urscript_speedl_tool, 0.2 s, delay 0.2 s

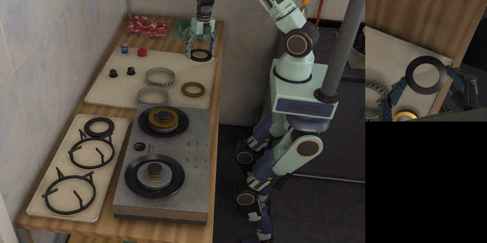R 131 925 1686, -1 100 0, 89 1 46, 115. Base. Camera 1785, 3 62 78, 100 -5 0

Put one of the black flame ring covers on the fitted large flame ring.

speedl(in_tool([-0.154, -0.148, -0.087, -0.02, -0.01, -0.28]), a=5)
rq_move(61)
set_base([0.000, 0.000, 0.00])
